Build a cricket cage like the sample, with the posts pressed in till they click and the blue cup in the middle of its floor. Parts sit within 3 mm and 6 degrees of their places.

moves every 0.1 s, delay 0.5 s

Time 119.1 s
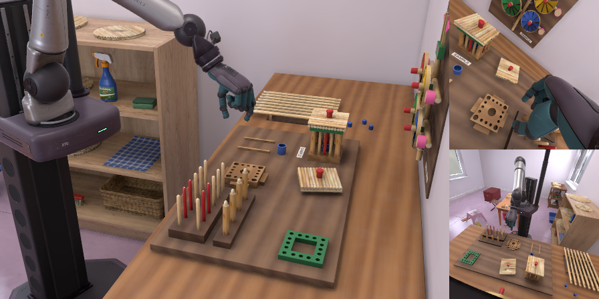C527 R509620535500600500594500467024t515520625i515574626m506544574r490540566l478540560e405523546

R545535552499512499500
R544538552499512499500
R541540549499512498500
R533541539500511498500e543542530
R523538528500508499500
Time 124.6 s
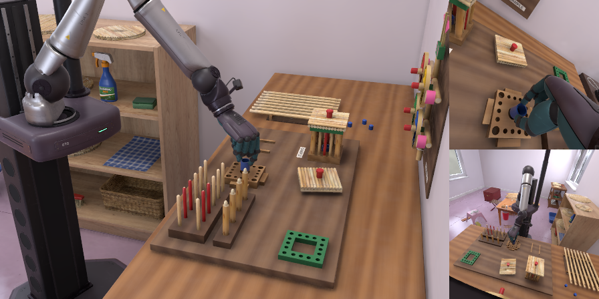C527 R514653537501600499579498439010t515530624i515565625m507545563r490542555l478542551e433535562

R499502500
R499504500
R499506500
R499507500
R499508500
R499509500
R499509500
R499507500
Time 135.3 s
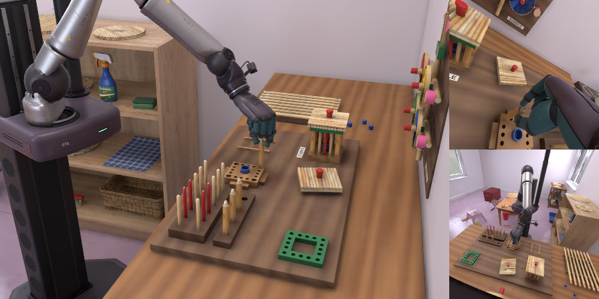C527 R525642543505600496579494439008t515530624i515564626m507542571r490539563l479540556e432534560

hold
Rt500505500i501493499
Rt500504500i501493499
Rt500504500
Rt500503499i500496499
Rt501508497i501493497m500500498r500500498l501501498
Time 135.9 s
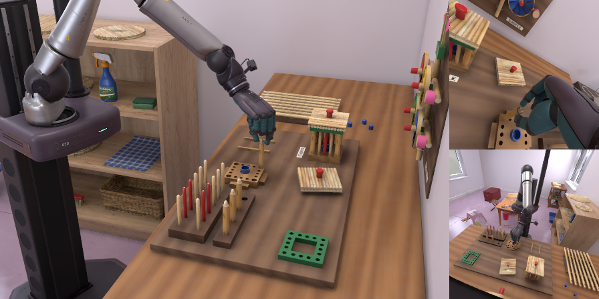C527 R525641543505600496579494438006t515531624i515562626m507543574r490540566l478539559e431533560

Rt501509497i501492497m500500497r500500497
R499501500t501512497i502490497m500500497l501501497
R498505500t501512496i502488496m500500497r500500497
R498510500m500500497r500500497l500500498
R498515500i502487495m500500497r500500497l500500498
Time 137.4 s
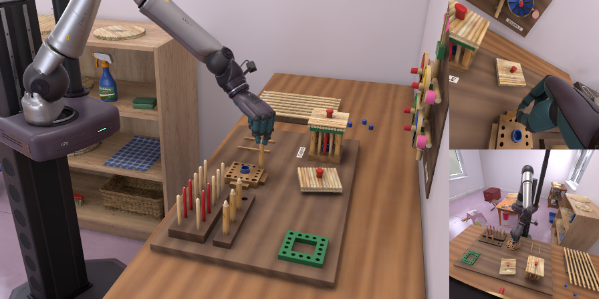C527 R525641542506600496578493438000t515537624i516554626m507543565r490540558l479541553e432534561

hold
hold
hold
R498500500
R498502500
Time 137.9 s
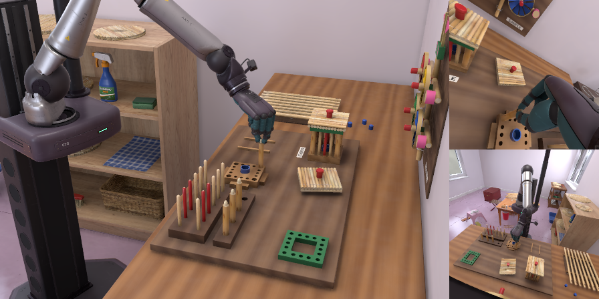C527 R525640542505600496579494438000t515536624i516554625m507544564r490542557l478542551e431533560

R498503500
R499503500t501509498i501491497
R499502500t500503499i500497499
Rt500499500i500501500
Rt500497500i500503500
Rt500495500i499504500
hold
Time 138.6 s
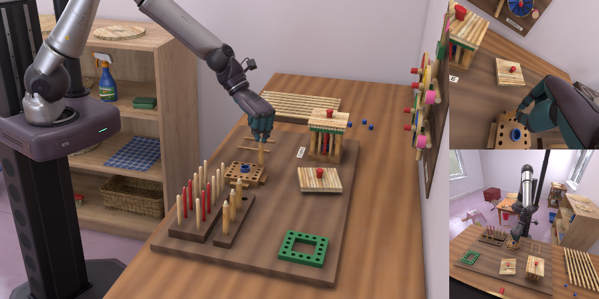C527 R525640542505600496579494438000t515536624i516554626m507545563r490542556l478542551e431533560

Rt500500499
Rt501502500i500503500m500501503r500498503l500499501
R498497499t500497500i499507499m500499507r500498506l501497503
R497488496t500495500i499507499m500497506r500500505l501497504
R495477489m499499506r500500503l501499505
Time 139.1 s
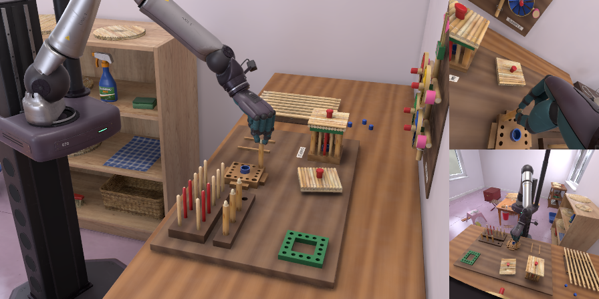C527 R525641542505600496579494438003t515533624i516557626m507545563r490542556l478542551e431533560

R490474472t500498500m499501503r500500502l500500504
R484477454m500500502r500500502l500500503
R479484440m500500502r500500502
R477490433r500500502l500500502
R476494430m500500502r500500502
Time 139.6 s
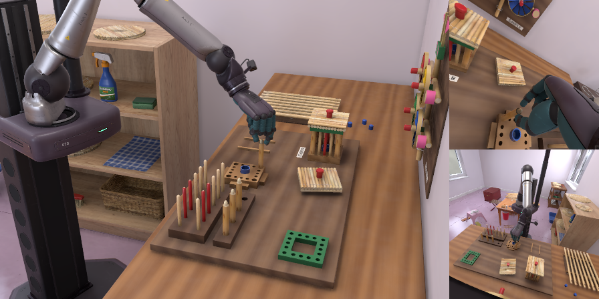C527 R525640542505600496579494439009t515529624i515564625m507544569r490541561l479539554e431533560

R476497429
R475500429
R476502432501500500500
R479506441
R483508454
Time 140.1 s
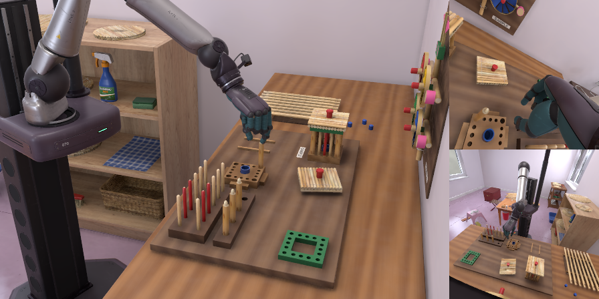C527 R520633526505600496579494439013t515527624i515566625m506544573r490541564l478539559e423529552

R489508471500500500500
hold
hold
hold
hold
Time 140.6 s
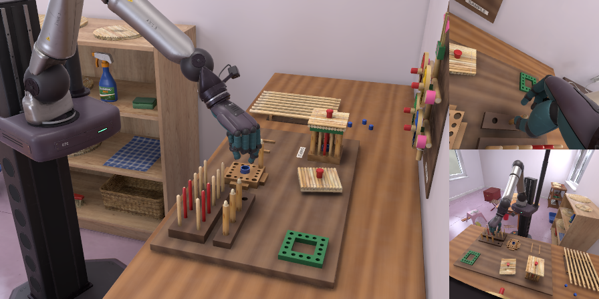C527 R511633500504600497579494439012t515527624i515566625m507543574r490541566l478539560e418529540

hold
R498509500e506504498
R498519500e513507500
R498528501e520510503
R499528501
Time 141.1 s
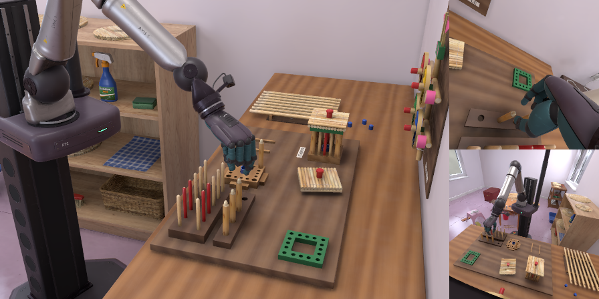C527 R508635493504600497579495439012t515527624i515566625m507543574r490541566l478539560e418530536

R499521500
hold
hold
hold
hold
Rt500504500i500496500
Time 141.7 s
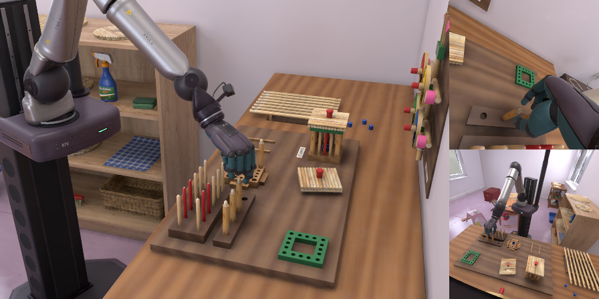C527 R508642493504600497579495439012t515527624i515566625m507543574r490541566l478539560e423532536

hold
Rt500504500i500496500
Rt500503500i500496500
Rt500503500i500496500
Rt500503500i500496500
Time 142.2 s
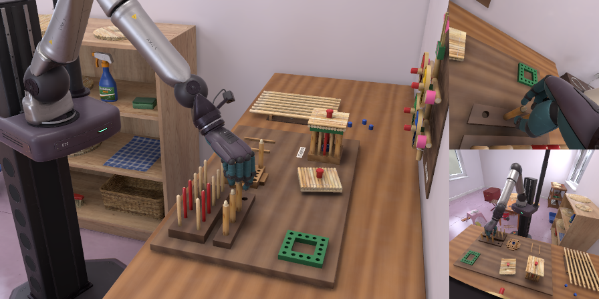C527 R508645493504600497579495439012t515528624i515566625m507543574r490541566l478539560e425533537

Rt500504500i500495500
Rt500502499i500497499
Rt501506498i501494497m500500498r500500499l501500498
Rt501510497i502490496m500500497r500500497
R499497500t501511497m500500497l501500497
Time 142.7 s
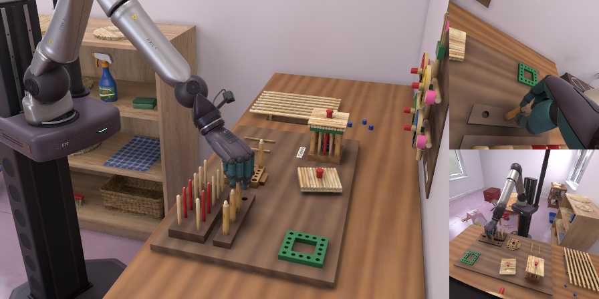C527 R508645493504600497579495439004t515533624i516560625m507543574r490541566l478539560e425533537

R499485501m500500497r500500497
R499471504i501490497m500500497r500500497l501500497
R498459518m500500497
R498456535m500500497r500500497l500500498
R498463554m500500497l500500498
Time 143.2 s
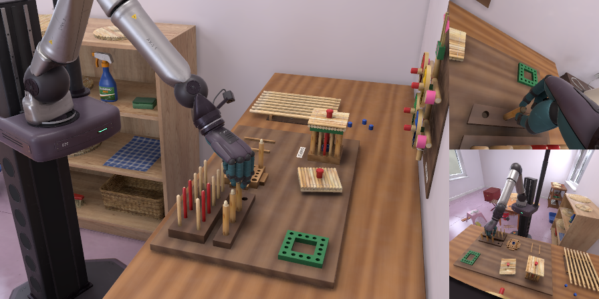C527 R508645493504600497579495439002t515534624i516558625m507544572r490541564l479539558e425533537

R498474567m500500497r500501497l500500498
R498485574
R498492576m500500497l500501498
R498497578m500501498r499501499e494494528
R497500577
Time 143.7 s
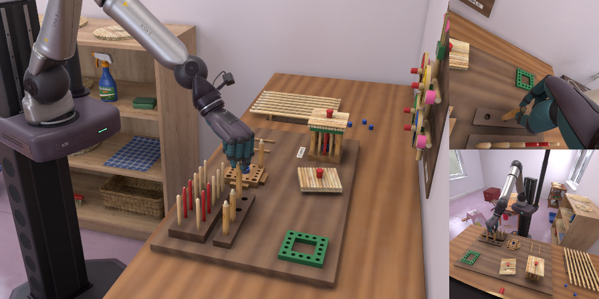C527 R509633498505600497579494438001t515534624i516558625m507544567r490540559l479539554e418529538

R497505575
R497512569m500500499r500501499l500501499
R498522549
R498529528
R499524511
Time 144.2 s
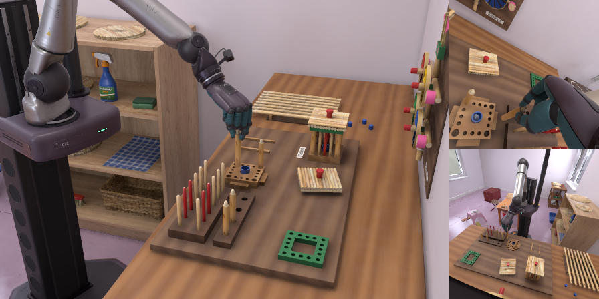C527 R509628527504600497579494438002t515534624i516558625m507545563r490542557l479540552e413525552

R499515504
hold
hold
R498500500
hold
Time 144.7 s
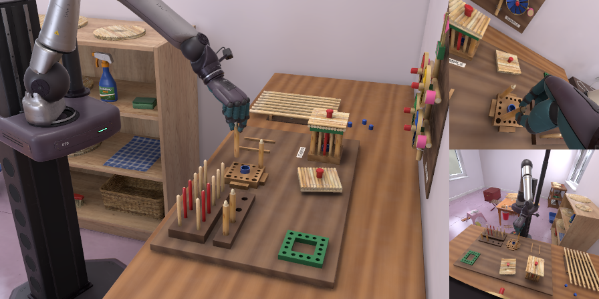C527 R508635548504600496579494438002t515534624i516558625m507545562r490543556l478541551e416525559

hold
R498502499500500501500
R498504499
R498505499
R499504500
R499505500
R499506500
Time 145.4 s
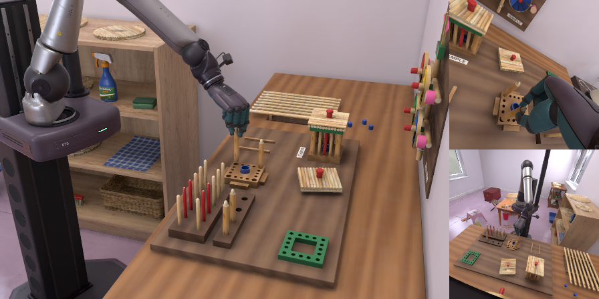C527 R508638548504600497579495438002t515534624i516558625m507545562r490543556l478541551e418526560

hold
hold
hold
R498500500
hold
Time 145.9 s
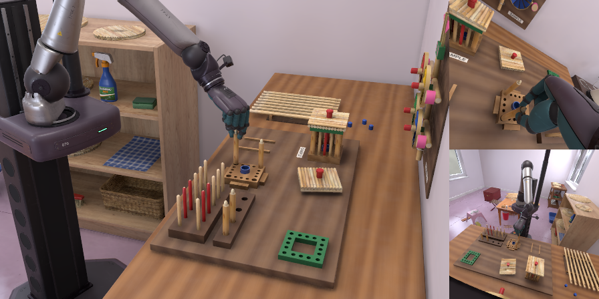C527 R508640548503600497579495438002t515534624i516558625m507545562r490543556l478541551e420527560

hold
R499503500
R499506500
R499507500
R499507500
hold
Rt501508498i501493498
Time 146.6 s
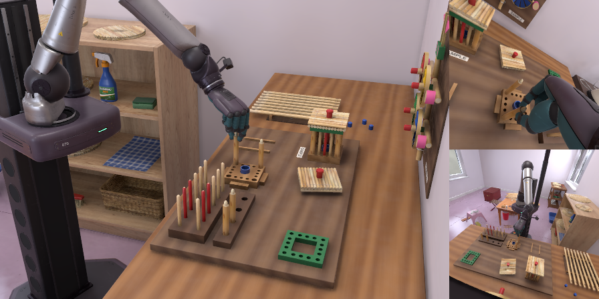C527 R508641548503600497579495438002t515534624i516558625m507545562r490543556l478541551e421527561

Rt500503499i500498499
Rt500499500i500501500
Rt500497500i500503500
Rt500496500i500503500
hold
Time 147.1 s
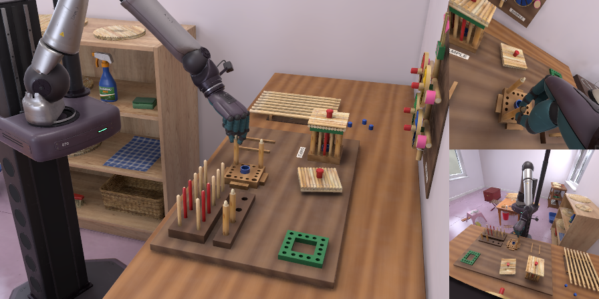C527 R508644548503600497579495438002t515534624i516558625m507545562r490543556l478541551e422528561

Ri499502500m500500502r500498502l500499502
Rm500499507r500498506l501498505
R498498500t500501500m500499505r500500505
R498492500m499499507r500500503
R499486500m499500505r500500502l500500502
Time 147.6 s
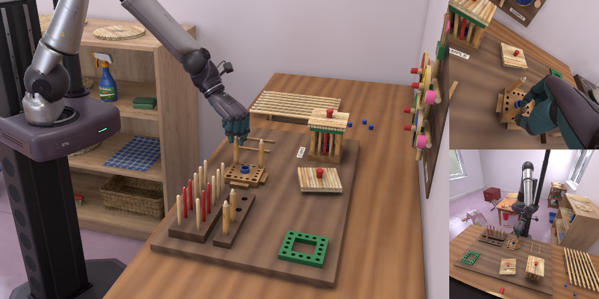C527 R508644548503600497579495438007t515531624i516562625m507545562r490543556l478541551e423528562

R499487500m500500505r500500502
Rr500500502l500500502
Rt500499500r500500502
Rr500500502l500500502
hold
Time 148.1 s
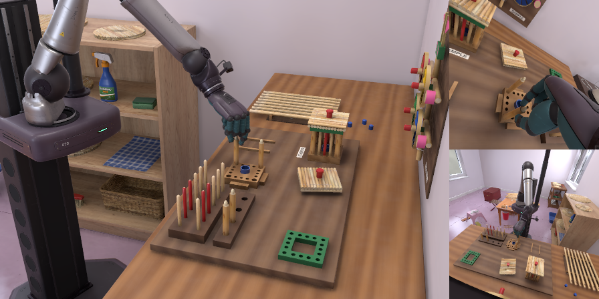C527 R508643548503600497579495438007t515531624i515564625m506543570r490541561l479539556e422528561

Rt500504500i500495500r500499502
Rl501500501
Rt500504500i500495500
Rt500504500i501495500
Ri501495500
Rt500504500i501494500
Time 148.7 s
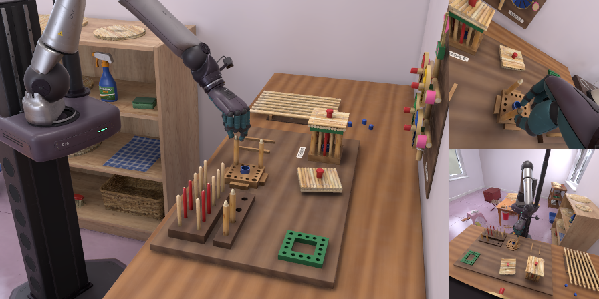C527 R508641548503600497579495439008t515530624i515563625m507543574r490541565l478539559e420527561

Rt500502499i500497499
Rt501506498i501493497m500500499r500500498l500500499
Rt502511496i502490495m500500497r500500497l500500497
Ri502490496r500500497l501500497
Rt501511496i502490496m500500497r500500497
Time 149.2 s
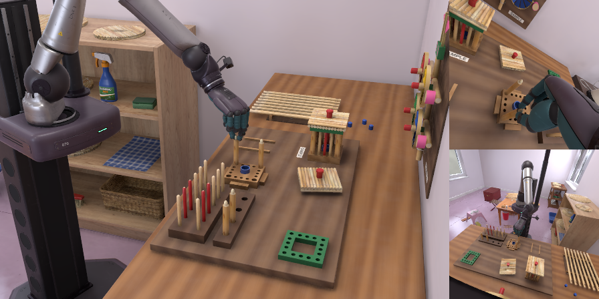C527 R508641548503600497579495438000t515536624i516557626m507543574r490540566l479539560e420527561

R498503500m500500497r500500497l501501498
R498508500m500500497r500500497l500500498
R498513500t501510497m500500497r500500497l500500498
R498516500m500500497r500500497l500500498
R498516500
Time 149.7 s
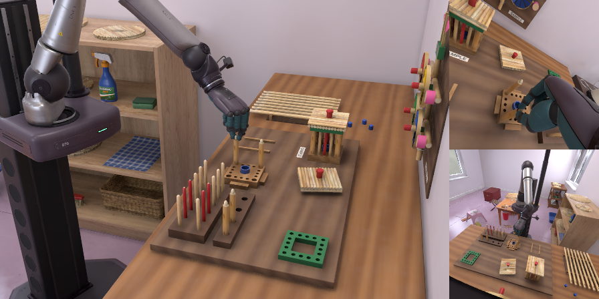C527 R508641548503600497579495438000t515537624i517555625m507543571r490540563l479539557e420527561

R498515500i501489496m500500497r500501498l500501498
R498509499
R498504499
R498499499m500501499r499501499l500501499
R498495499
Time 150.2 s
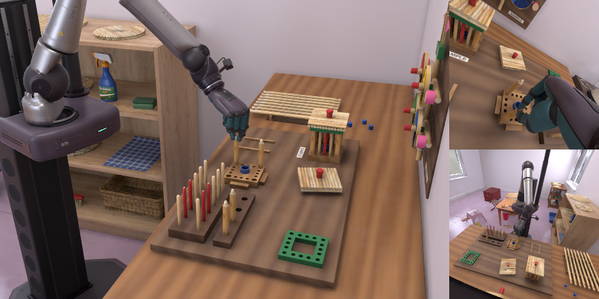C527 R508642548505600497579494438000t515537623i517555625m507544566r490540559l479540554e421528561

R498494500
R498493500r500501499
R498493500
hold
hold
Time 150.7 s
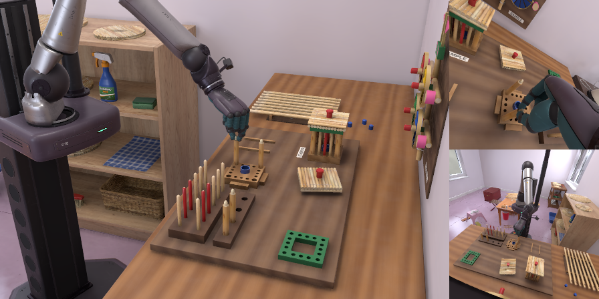C527 R508641548504600497579495438000t514537623i516555625m507544563r490541557l478541552e421528561

hold
hold
hold
R499501500
R499503500
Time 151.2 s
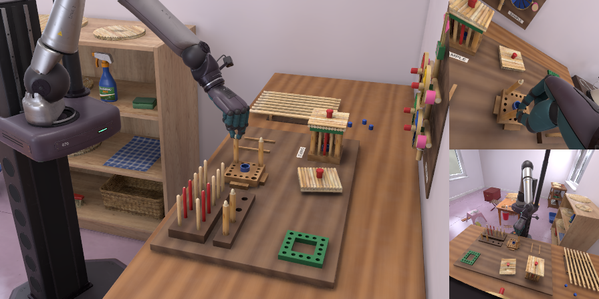C527 R508640548503600497579495438000t514537624i516555625m507545563r490542556l478542551e420527561

hold
R498503500t501508498i501492498r500501500
Rt500503499i500497499
Rt500499500i500501500r500499500
Rt500497500i500503500r500499500
Rt500497500
hold
Rt501500500
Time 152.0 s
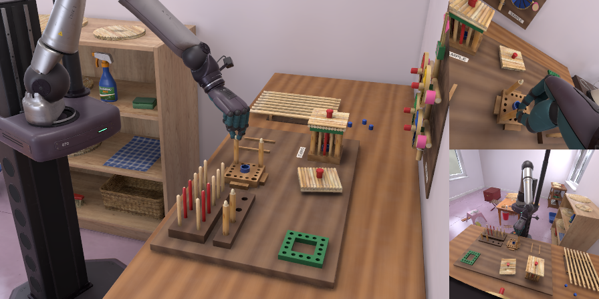C527 R508640548503600497579495439000t514537624i516555625m507545563r490542556l478542551e420527561

Rt500501500
R499497499t500496500i499506499m500500501r500500501l500500501
R499488495t500494500i499507499m500500502r500500503
R498477487i499507500m500499507r500499503l501498505
R497474468m500499504r500499507l500499503
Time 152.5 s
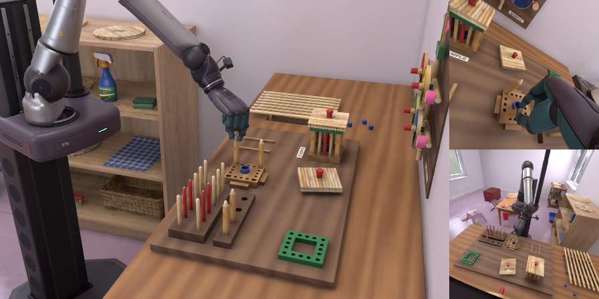C527 R508641548503600497579495439003t514534624i516558626m507545563r490542556l478542551e420527561

R496477449l501498504
R496484434m499500502l501498503
R495490426r500500502l501499503
R495494423r500500502
R494497422m500500502
R494498422m500500502l500500501
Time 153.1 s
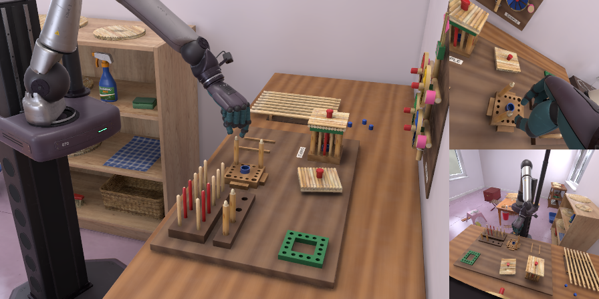C527 R508635543503600497579495438012t514528624i515566625m507543568r490540562l478540555e417526559

R494499422m500500502
R494500422m500500502
R494502424m500500502e497513451
R495505434e498514455
R495508448m500501501e499513463
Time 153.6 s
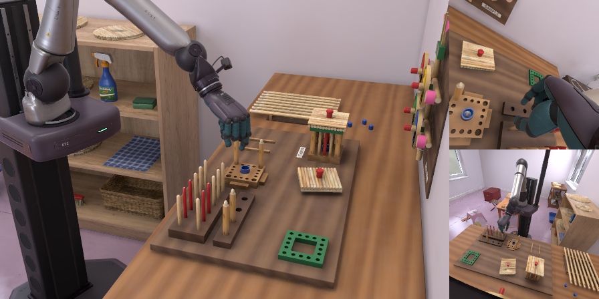C527 R506632515503600497579496438012t514528624i515567625m506543571r490540566l479539559e414525549

R497507468500500499500e501510477
R498505483e501506488
Re501502496
hold
hold
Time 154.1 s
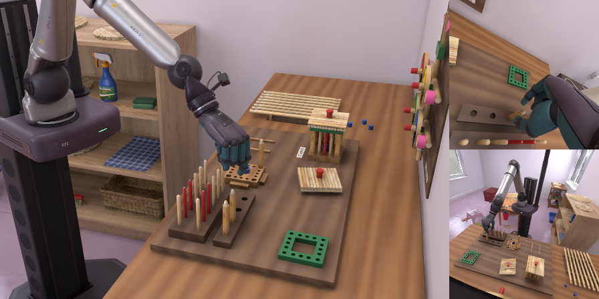C527 R505633487503600497579496438012t514528624i515567625m506543573r490540566l479539559e414529532

hold
hold
R499509501
R499519501
R499528501
R500529501
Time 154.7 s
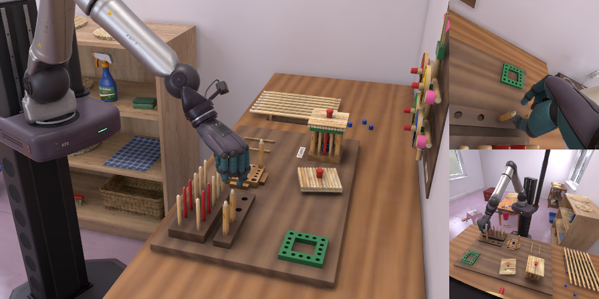C527 R504635481504600497579495438012t514528624i515567625m506544574r490540566l479539559e414532527

R499521501
hold
R498504500
hold
R499500500
Rt500504500i500495500
